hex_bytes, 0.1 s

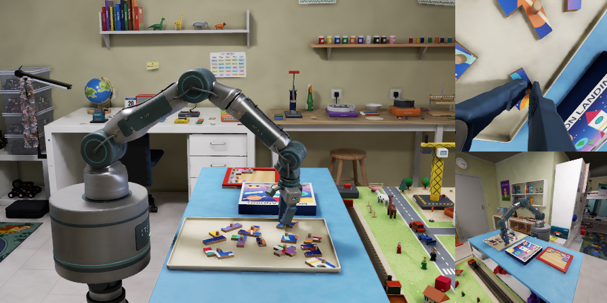R 182 647 1664, -8 96 26, -23 -27 93, 10. Base. Camera 1475, 0 24 97, 100 1 0

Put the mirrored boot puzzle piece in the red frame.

801820798800800800E79800800800
